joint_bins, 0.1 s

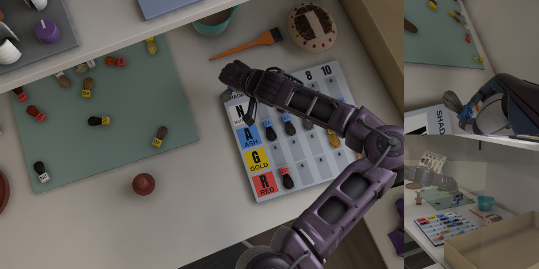R joints 99 84 -120 108 67 -34 10, 460 -366 75, 7 -15 -99, 92 40 1, 7, tips 12 26 105, 13 53 105, 5 38 53, -9 35 47, -18 36 43. Torso joints 599. Base. Camera 177 -104 1130, 20 -12 -97, -52 -85 0

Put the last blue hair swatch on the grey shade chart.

128 136 130 121 163 125 76 0 128 128 128 128 128 128 128 128 128 128 128 128 128 128 128 128 128 128 128
